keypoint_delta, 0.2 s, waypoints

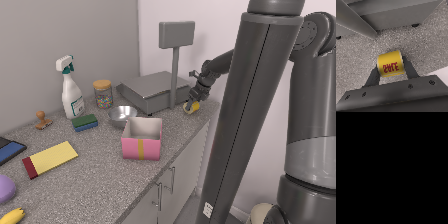R 142 459 812, -25 94 24, 69 0 73, 56. Camera 1414, 2 52 85, 100 -5 0

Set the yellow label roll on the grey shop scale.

R484466479507499518500498497
